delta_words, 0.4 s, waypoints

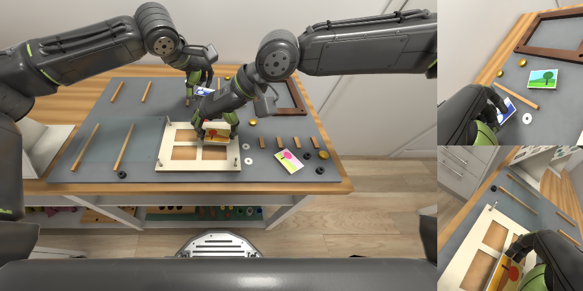R -5 335 279, 2 100 -1, -99 2 10, 61, tips 15 7 125, 24 84 126, 6 84 125, -10 41 57, -22 41 52. L -52 323 434, -1 100 -1, -47 -2 -88, 38, tips 15 -10 114, 15 -83 115, 6 -44 74, -10 -40 65, -21 -39 59. Base. Head 0 54. Camera 410, 0 81 59, 100 0 0

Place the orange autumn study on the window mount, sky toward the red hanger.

R left 74 down 13 near 24 ccw 6 close 15t500513499i500494500m500493499r499501499l500501499 L right 1 up 5 away 78 ccw 8 open 1t500499500i500500500m500500500r500500501l500500501 B500500500 E501500
